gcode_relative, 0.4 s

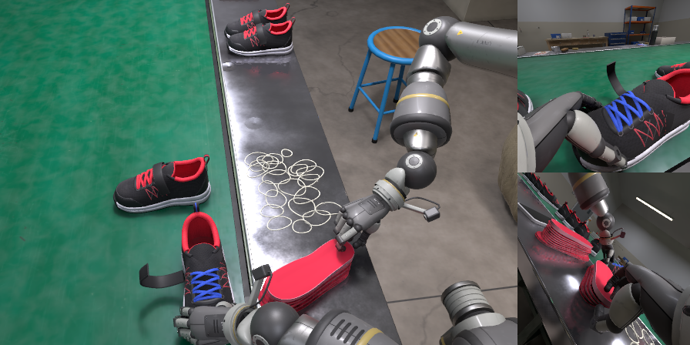R 528 -166 29, 40 19 -90, 81 39 44, 14, tips 14 21 91, 14 59 92, 5 37 63, -8 34 56, -18 33 50. L 801 -74 24, 0 -62 -78, -100 0 0, 75, tips 13 5 105, 18 -83 106, 4 -84 106, -10 -87 103, -23 -82 89. Camera 773 378 788, -10 -71 -70, -99 14 0

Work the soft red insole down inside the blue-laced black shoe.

T1 G91 G1 X-2.7 Y-1.4 Z5.7 A0.0 B0.0 C0.0 S6.1
T1 M100 (thumb) -0.2 3.8 0.1
T1 M100 (index) 0.7 -6.5 0.2
T2 G91 G1 X0.0 Y0.0 Z0.0 A0.0 B0.0 C0.0 S60.7
